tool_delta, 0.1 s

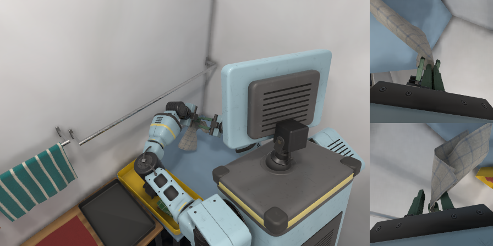R 113 871 901, -80 27 54, -27 65 -71, 34. L 87 836 885, 55 72 43, 29 -64 71, 2. Base. Camera 1099, 2 70 72, 100 -2 0

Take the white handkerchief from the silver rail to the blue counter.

R508499499500500500498 L500500500500500500501
